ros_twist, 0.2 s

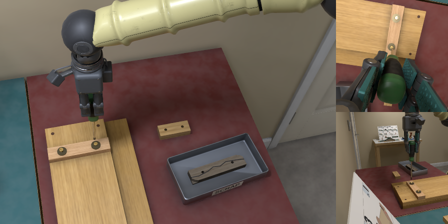R 809 13 244, 0 0 -100, 85 -53 0, 27. Base. Camera 274 316 1099, 39 -41 -82, -64 -77 8

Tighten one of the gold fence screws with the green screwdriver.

twist: {linear: {x: 0.000, y: 0.000, z: 0.000}, angular: {x: 0.00, y: 0.00, z: 2.07}}
gripper: {position: 0.018}
cmd_vel: {linear: {x: 0.000, y: 0.000}, angular: {z: 0.00}}
